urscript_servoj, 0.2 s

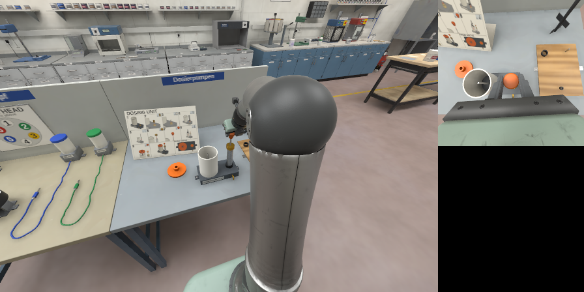R joints -7 11 -25 112 31 30 137, 571 -110 1122, 54 3 -84, 6 -100 0, 32. Torso joints 551. Base. Head -17 41. Camera 11 125 1570, 72 -22 -66, -30 -96 0
servoj([-0.1219, 0.1923, -0.4427, 1.9567, 0.5438, 0.5267, 2.3862])
rq_move(181)
set_torso([0.551])
set_base([0.000, 0.000, 0.0000])
set_head([-0.3008, 0.7200])

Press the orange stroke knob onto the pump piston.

servoj([-0.1296, 0.1948, -0.4507, 1.9492, 0.5227, 0.5470, 2.4067])
rq_move(204)
set_torso([0.550])
